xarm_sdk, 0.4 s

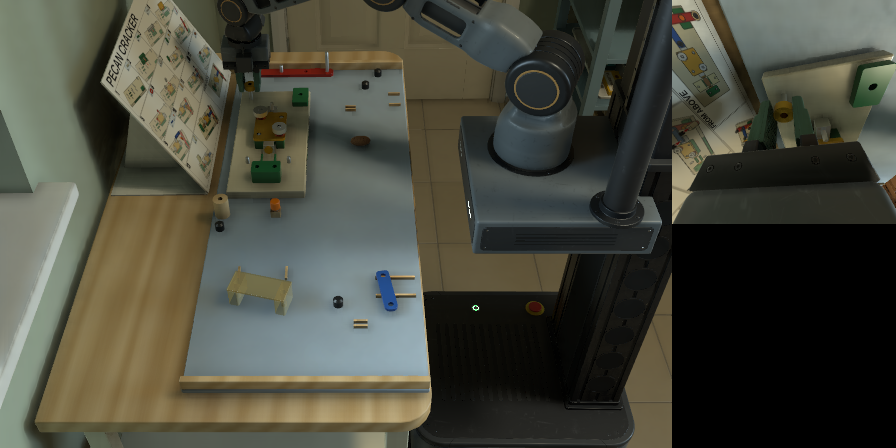R 613 -253 75, 0 -1 -100, -100 -1 0, 22. Base. Camera 375 1151 1025, 3 -71 -70, -100 -2 -2
arm.set_servo_cartesian([612.9, -252.6, 75.2, -180.0, -0.6, -89.2])
arm.set_gripper_position(203)
base.move(0.0, 0.0, 0.0)

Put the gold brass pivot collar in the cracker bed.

arm.set_servo_cartesian([612.8, -252.7, 51.8, -180.0, -0.6, -89.2])
arm.set_gripper_position(0)
